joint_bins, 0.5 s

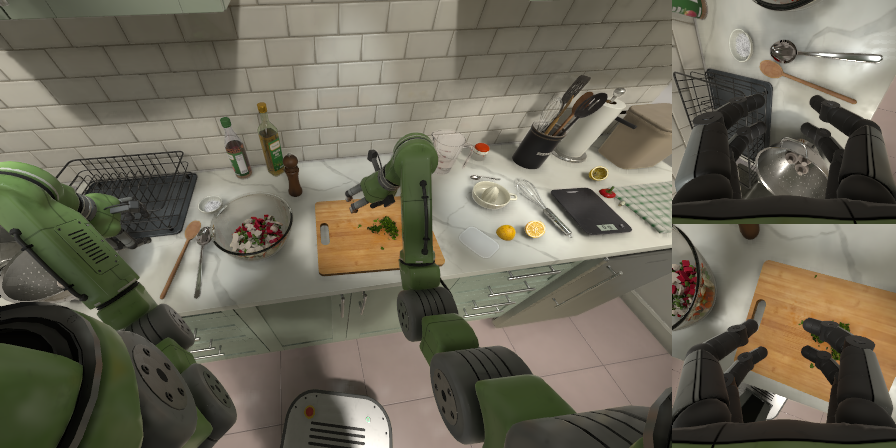R joints -12 30 12 95 74 -145 140, 615 -13 1096, 33 34 -88, 52 -85 -13, 49, tips 18 -36 146, 18 29 146, -18 29 146, -18 -29 146. L joints 52 5 54 79 129 159 89, 442 543 1122, 43 9 -90, -85 -30 -44, 49, tips 18 36 146, 18 -29 146, -18 -29 146, -18 29 146. Torso joints 780. Camera 110 10 1621, 62 7 -78, 11 -99 0

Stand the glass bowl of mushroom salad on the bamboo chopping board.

86 170 109 86 94 155 134 107 128 130 128 128 128 128 128 128 128 128 128 128 95 80 173 125 145 94 56 106 128 126 128 128 128 127 128 128 127 128 128 127 128
